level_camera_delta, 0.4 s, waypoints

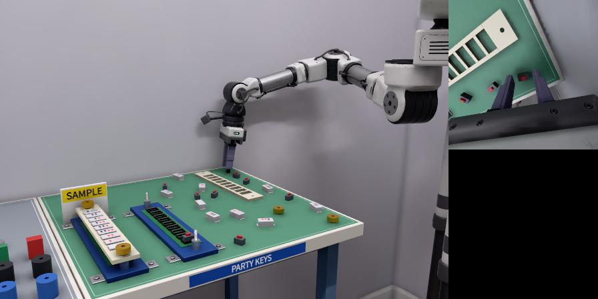R 8 338 1282, -13 99 -5, -24 2 97, 33. Base. Camera 1186, 0 22 98, 100 1 0

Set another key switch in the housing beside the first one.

R500508500500500500492 B500500500
